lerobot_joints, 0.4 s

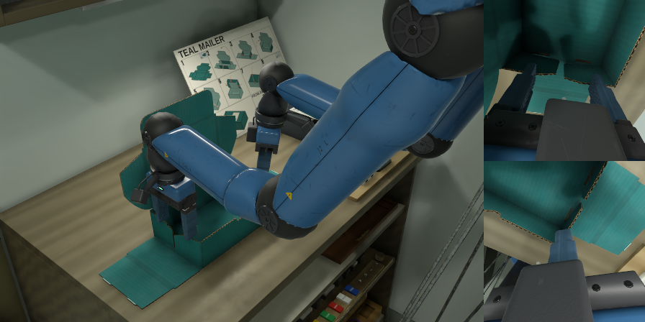R joints -12 15 90 7 -101 -22, 525 -92 116, 5 13 -99, 58 -81 -7, 0. L joints -8 24 72 3 -95 -85, 574 137 83, 1 -5 -100, -100 5 -1, 76. Torso joints 744. Base. Camera -90 706 774, 55 -65 -53, -77 -64 -1
{"right_j1.pos": -12.3, "right_j2.pos": 15.1, "right_j3.pos": 90.1, "right_j4.pos": 6.7, "right_j5.pos": -100.8, "right_j6.pos": -21.7, "right_grip.pos": 0, "left_j1.pos": -7.7, "left_j2.pos": 23.7, "left_j3.pos": 71.8, "left_j4.pos": 2.8, "left_j5.pos": -94.7, "left_j6.pos": -84.6, "left_grip.pos": 81, "t1.pos": 744.1, "forward.pos": 0.0, "left.pos": 0.0, "turn_left.pos": 0.0}

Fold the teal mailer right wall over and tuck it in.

{"right_j1.pos": -4.1, "right_j2.pos": 17.1, "right_j3.pos": 85.8, "right_j4.pos": 3.0, "right_j5.pos": -100.6, "right_j6.pos": -14.2, "right_grip.pos": 0, "left_j1.pos": -7.6, "left_j2.pos": 23.9, "left_j3.pos": 68.9, "left_j4.pos": 3.0, "left_j5.pos": -92.7, "left_j6.pos": -84.9, "left_grip.pos": 83, "t1.pos": 743.1, "forward.pos": 0.0, "left.pos": 0.1, "turn_left.pos": 0.0}
